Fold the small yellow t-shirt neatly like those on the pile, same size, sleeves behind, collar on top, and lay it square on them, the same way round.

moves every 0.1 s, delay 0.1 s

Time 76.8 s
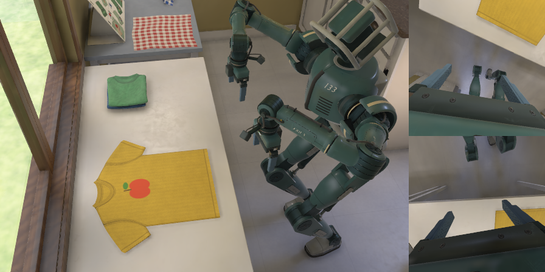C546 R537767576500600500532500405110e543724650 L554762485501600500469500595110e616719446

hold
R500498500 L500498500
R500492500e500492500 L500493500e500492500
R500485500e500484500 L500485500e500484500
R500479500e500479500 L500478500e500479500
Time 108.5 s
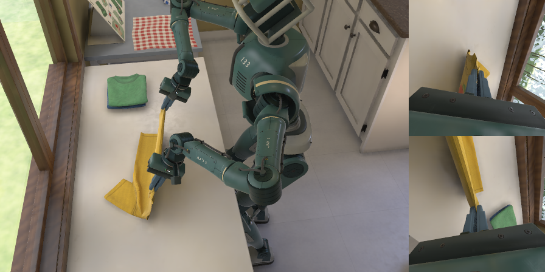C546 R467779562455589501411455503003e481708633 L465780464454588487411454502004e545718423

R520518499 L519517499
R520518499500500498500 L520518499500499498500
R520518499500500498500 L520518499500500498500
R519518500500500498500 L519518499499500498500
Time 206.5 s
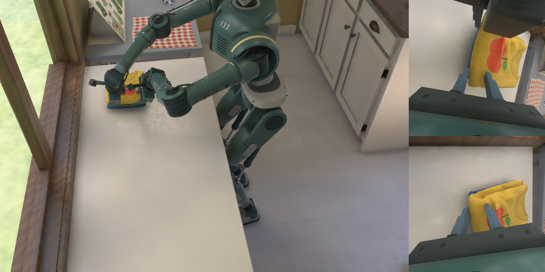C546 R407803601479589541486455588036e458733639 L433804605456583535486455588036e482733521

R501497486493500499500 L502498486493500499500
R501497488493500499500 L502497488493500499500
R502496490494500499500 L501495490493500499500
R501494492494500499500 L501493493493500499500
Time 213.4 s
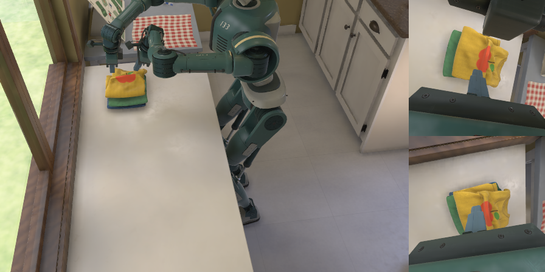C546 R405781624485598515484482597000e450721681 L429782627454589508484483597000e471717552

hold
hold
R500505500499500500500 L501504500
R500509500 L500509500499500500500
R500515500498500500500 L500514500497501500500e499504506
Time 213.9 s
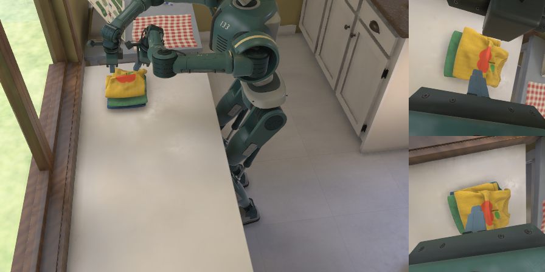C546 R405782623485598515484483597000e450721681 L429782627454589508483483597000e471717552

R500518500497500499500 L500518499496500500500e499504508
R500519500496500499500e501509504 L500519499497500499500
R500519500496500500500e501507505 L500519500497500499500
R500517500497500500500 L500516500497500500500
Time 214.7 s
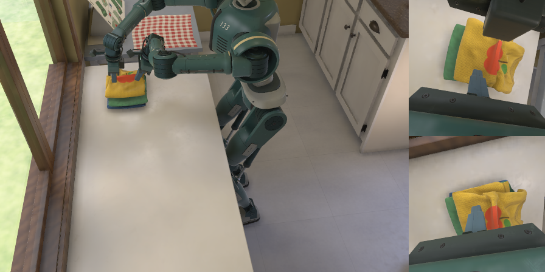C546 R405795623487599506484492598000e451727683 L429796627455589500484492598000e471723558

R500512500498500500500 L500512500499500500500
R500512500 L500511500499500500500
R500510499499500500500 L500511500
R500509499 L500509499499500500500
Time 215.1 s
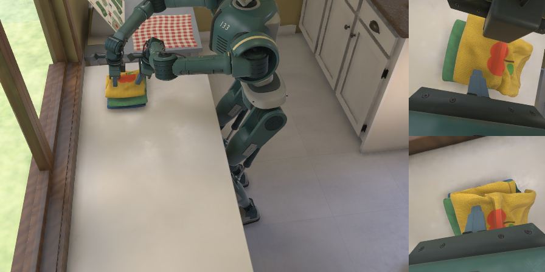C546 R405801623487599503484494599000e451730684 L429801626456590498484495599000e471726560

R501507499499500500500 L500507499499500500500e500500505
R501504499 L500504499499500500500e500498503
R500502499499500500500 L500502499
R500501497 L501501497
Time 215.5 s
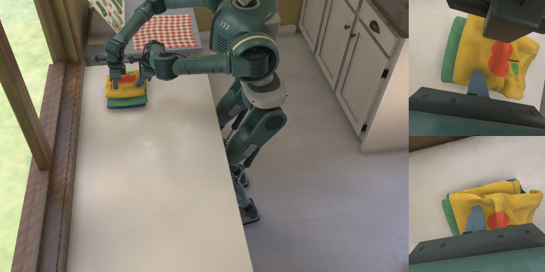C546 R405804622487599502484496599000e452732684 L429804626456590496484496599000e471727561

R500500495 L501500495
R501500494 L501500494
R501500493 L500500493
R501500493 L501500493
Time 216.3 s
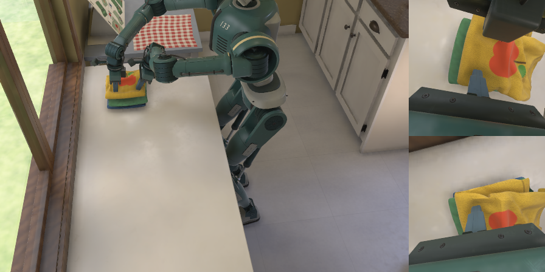C546 R406804617487599502484496599000e451732680 L430805621456590496484496599000e471726556

R501500494 L500500495
R501500494 L500500494
R501500494 L501500494
R501500494 L501500494
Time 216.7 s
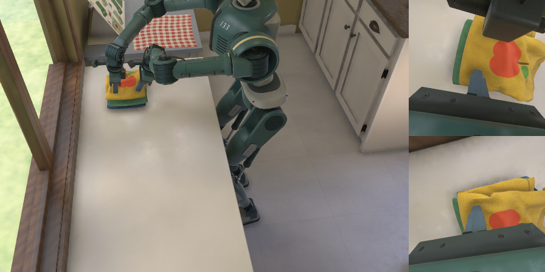C546 R406804615487599502484496599000e451732678 L430805619456590496484496599000e471726554

R501500495 L501500495
R500500496 L500500496
R500500497 L500500497
R500500498 L500500498
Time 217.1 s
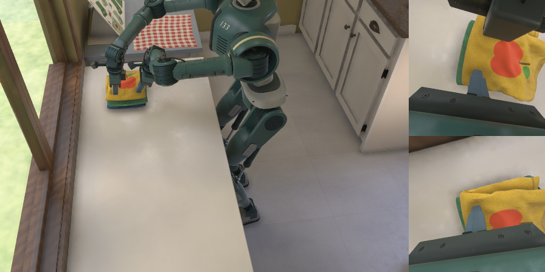C546 R407804613487599502484496599000e451733676 L430805617456590496484496599000e471726552

hold
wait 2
R500501499 L500500499
R500501498 L500500498
R501500497 L501500497
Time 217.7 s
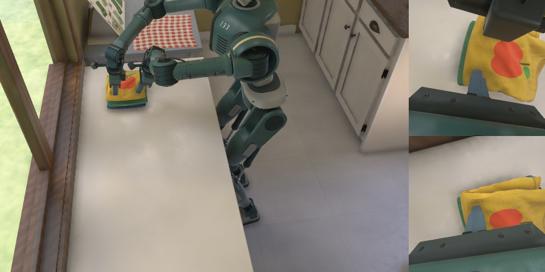C546 R407804612487599502484496599000e451733675 L430805616456590496484496599000e471726551

R501500496 L501500496
R501500495 L501500495
R500500494 L501500494
R501500494 L500501495
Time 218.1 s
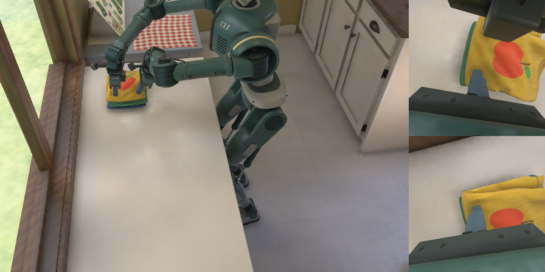C546 R407804611487599502484496599000e451733674 L431805614456590496484496599000e472726550

R501500495 L500501495
R501501495 L501501495
R500501494 L501500494e500496497
R501500493 L501500493
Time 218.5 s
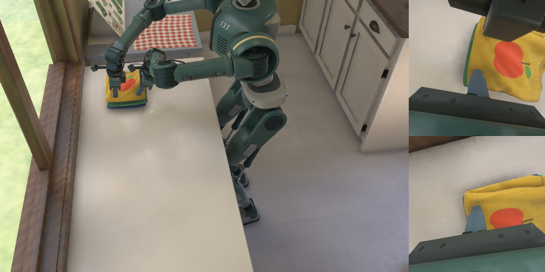C546 R407804608487599502484496599000e451733672 L431805612456590496484496599000e472726548

R501500493 L501500493
R501501494 L501501494
R500501495 L501501494
R500500496 L500501495
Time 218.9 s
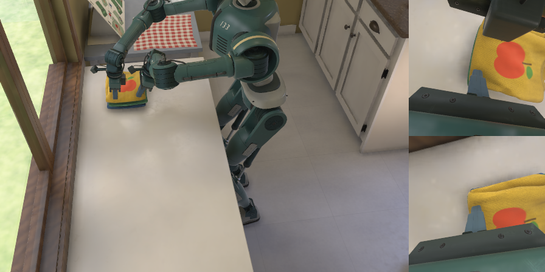C546 R408804605487599502484496599000e451733669 L431805609456590496484496599000e472724545

R501500497 L500500497
R501497498 L500497499
R500494499501500500500 L500493500501500500500
R499489500502500500500 L500489500
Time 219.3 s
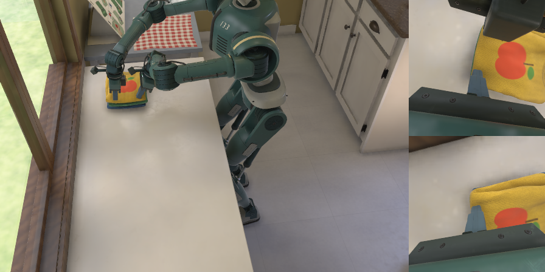C546 R408804604487599502484496599000e451733668 L432805608456590496484496599000e472724544

R500485500 L500486500501500500500
R500483500501500500500 L500484500502500500500
R500485500501500500500 L500485500
R499486501501500500500 L500486501
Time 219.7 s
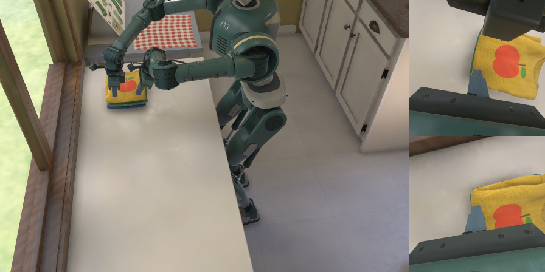C546 R408798604487599504484494598000e450730668 L432799608456590498484494598000e473721542

R499487504 L500487504e499491502
R499488508 L499488508
R499489511 L498489511
R498489514 L498489514
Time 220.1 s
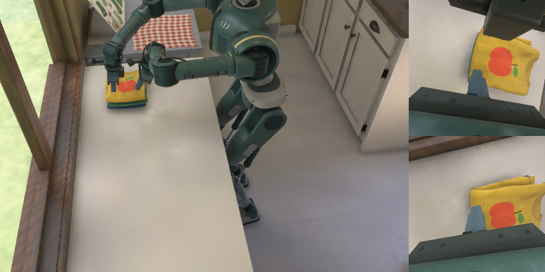C546 R408793606487599505484493598000e450727669 L431793610456590499484493598000e473718542

R498488517 L498488517
R498488519 L498488520
R497489520 L498489520e498494518
R498491517 L497491516
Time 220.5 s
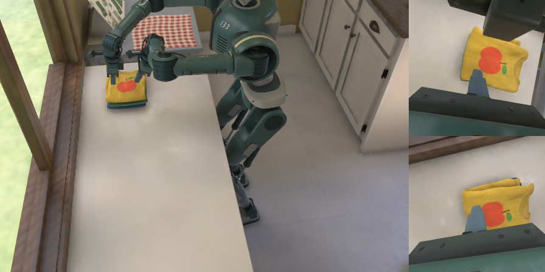C546 R407788613487599505484493598000e450724676 L430788617456590499484493598000e472717548

R499494512 L498494512
R499497506
L500500502
hold
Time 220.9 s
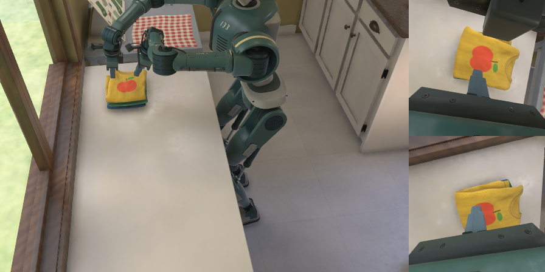C546 R406785618487599505484493598000e450723681 L430785622456590499484494598000e471715553

hold
R500504501 L500503501
R500507502500501500500 L500507502
R501512504 L500512503500501500500
R501515505499501500500 L501515503
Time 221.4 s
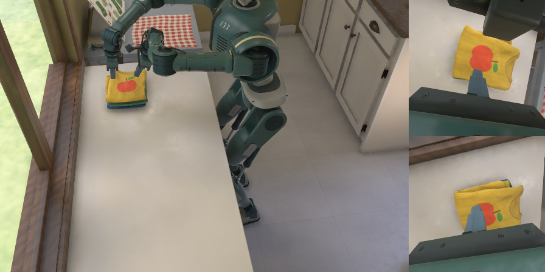C546 R406786619487599505484493598000e450724681 L429787622456590499484493598000e471716554

R501517505499501500500 L501516503499501500500
R500516504 L501516503499501500500
R500515503500501500500 L500515502500502500500
R500514503 L500514502500502500500
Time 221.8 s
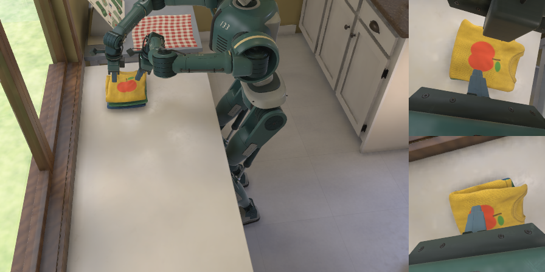C546 R406793620487599504485494599000e451727683 L430793624456590498485494599000e471720556

R501513502499501500500 L500513501e500504504
R501513501 L501513501499500500500
R500512500 L500512500
R500512499499500500500 L500512500499500500500
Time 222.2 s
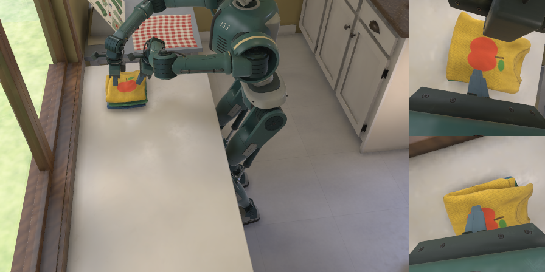C546 R406799621487599503487495599000e451730684 L430799624456590499487495599000e471723557

R500511500 L500510500
R500509500 L500509500
R499506500 L500506500
R500503499 L500503499499500500500
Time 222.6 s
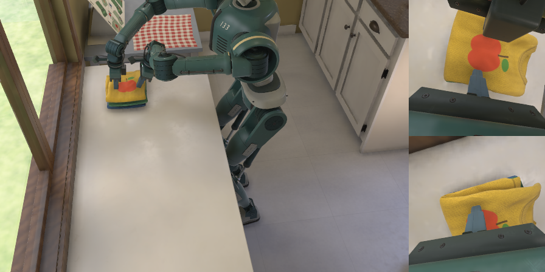C546 R406803621487599502487496599000e452732683 L430804624456590498487496599000e471726558

R500501498499499500500 L500501498499499500500
R500500496 L500500497
R500500495500499500500 L499500496500499500500
R500500493500498500500 L499500495500498500500
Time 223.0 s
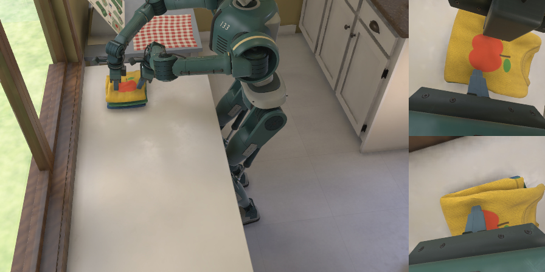C546 R406804620487599501486497599000e452733683 L430805624456590497486497599000e471726558

R499500493 L500500494
R500500493500499500500 L500500494500499500500
R500501493500499500500 L499500494500499500500
R500501493500498500500 L499500494500498500500
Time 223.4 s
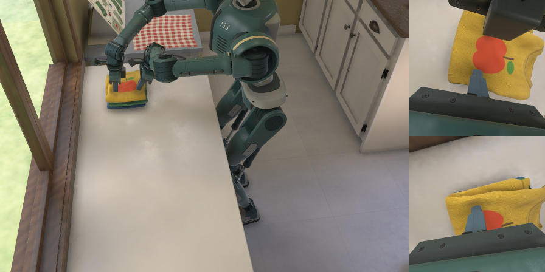C546 R406804617487599501484497599000e451733680 L430805621456590496484497599000e471726557

R500500493 L500500494
R500499492500499500500 L500500494500499500500
R499500492500499500500 L500500494500499500500
R499500493500499500500 L499500494500498500500
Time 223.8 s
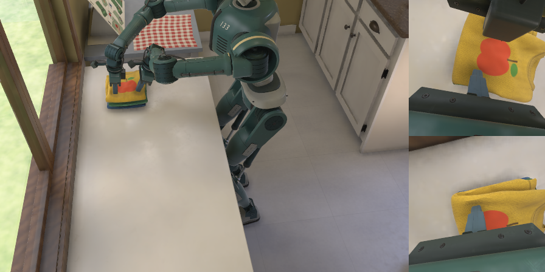C546 R406804614487599501482497598000e451733677 L430805619456590495482497598000e471726555

R500500494500499500500 L499500495
R500500495500498500500 L500500496500499500500
R500499497 L500499498
R500498499 L500498499500499500500
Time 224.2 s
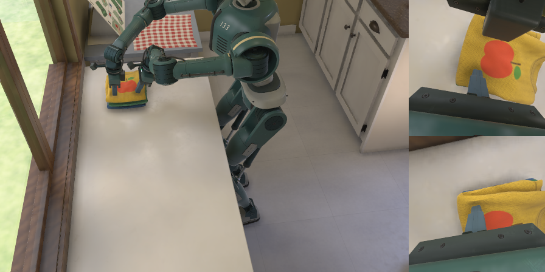C546 R406804612488599501480497598000e451734675 L430805617456590494480497598000e471726553

R500494500501500500500 L500495500501499500500e500495498
R500491500 L500491500e500492497
R500488499 L500487500e500490496
R500486500 L500486500e500491496
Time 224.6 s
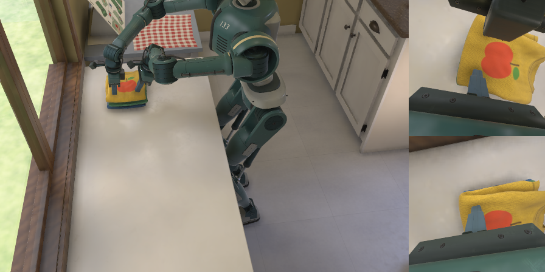C546 R406802611488599502480496598000e451732674 L429802616456590495479496598000e471724553

R500485500501500501500 L500486500501501500500e500491495
R500485501 L500486500
R500486502501501500500 L501486501
R500485504 L500485503500501500500
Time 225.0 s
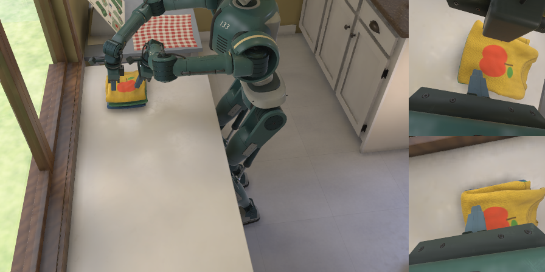C546 R406796611487599503479494598000e450729675 L430796616456590496480495598000e471720551

R500485506501502500500 L500485505501502500500
R500485507 L500485506
R500484507500502500500 L500484507500501501500
R500484508 L500484507500501501500
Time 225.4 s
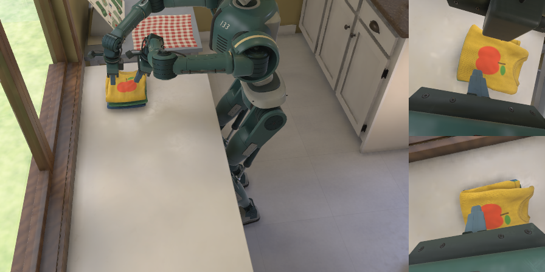C546 R406789614486599504482493598000e450725677 L430790618456590498482494598000e471717550

R500487507501501500500 L501488506501501500500
R500492505 L501492504
R500496503 L500496502500501500500
L500498502
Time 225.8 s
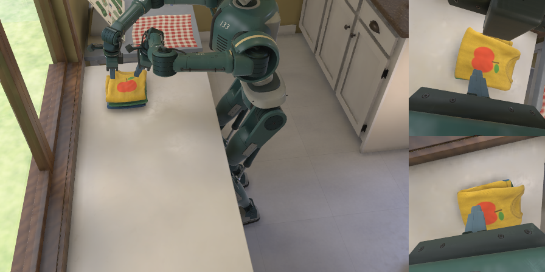C546 R406784617486599505483493598000e450722680 L430784620456590499483493598000e471715551

hold
hold
R500506502500501500500 L500506501
R500512504 L500511503e500502504
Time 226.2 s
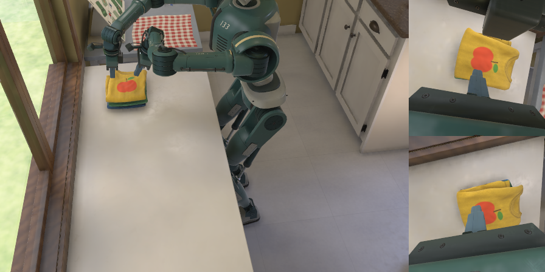C546 R406783617487599505483493598000e450722680 L430784621456590499484493598000e471715551

R500517506499501500500e501508505 L500516504499501500500
R501518506e501506505 L500517504499502500500
R501517505499501500500 L501518505
R501518505 L501518504
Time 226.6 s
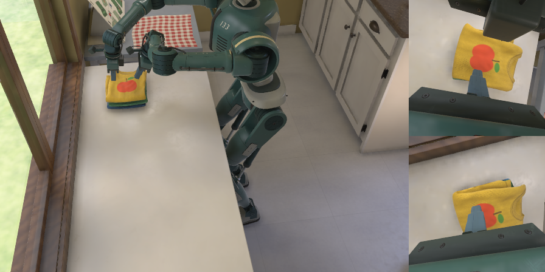C546 R406791619487599504485494599000e451726682 L430791623456590499485494599000e471718555

R500516504499502500500 L500516502499501500500
R500514503 L500515501
R500513501 L501514501
R500513500 L500512501500501500500
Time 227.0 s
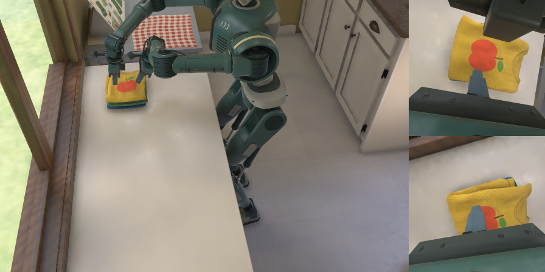C546 R406797621487599504487495599000e451729683 L430797624456590499486495599000e471721556

R500513500 L499512500
R500512500499500500500 L500512500499500500500
R500511500 L500511500
R500509501 L500509500
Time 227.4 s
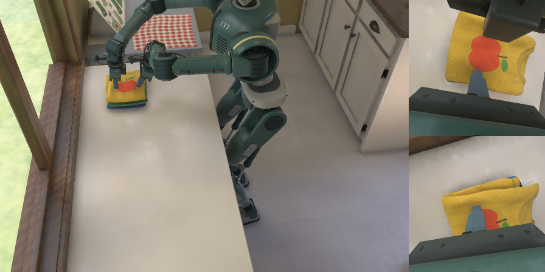C546 R406802621487599503487495599000e451731683 L430803624456590498487495599000e471725558

R500507500 L500507500
R500505500499500499500 L500504500499500500500
R500502499 L500502499
R500501499500499500500 L500501499500499499500
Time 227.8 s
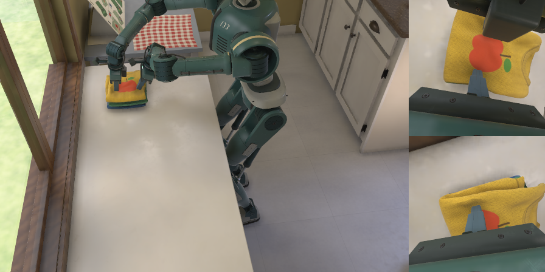C546 R406805621487599502487496599000e452733682 L430806624456590497487496599000e471727559

R500500497 L500501498
R500500496500499500500 L500500497500499500500
R500500495500499500500 L500500496500499500500
R500500494 L499500495500499500500
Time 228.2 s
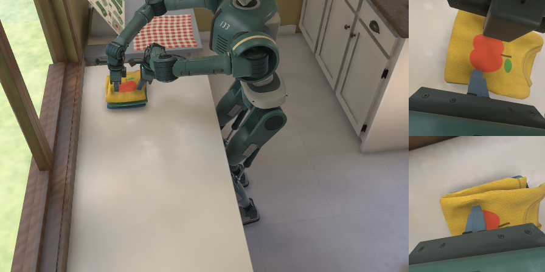C546 R406805620488599502486496599000e452733682 L430806623456590497486496599000e471727558

R500501493500499500500 L499501494500499500500
R500501493500498500500 L500500494500498500500
R500500494 L500500495
R499500495 L500500496
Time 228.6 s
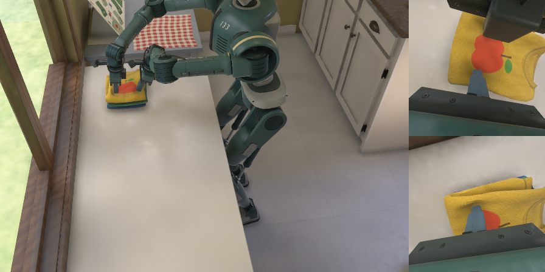C546 R406805617488599502484496599000e451733679 L430806621456590496483496599000e471727556

R499500496
hold
hold
hold
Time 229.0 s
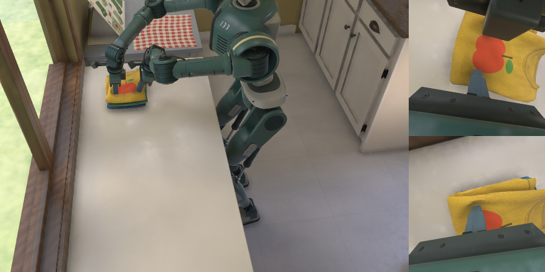C546 R406805616487599502483496599000e451733678 L430806620456590496483496599000e471727555

L499500499
R500500498 L499500498
R500500497500499500500 L499500497500499500500
R500500496 L500500497
R500500496500499500500 L500501497500499500500
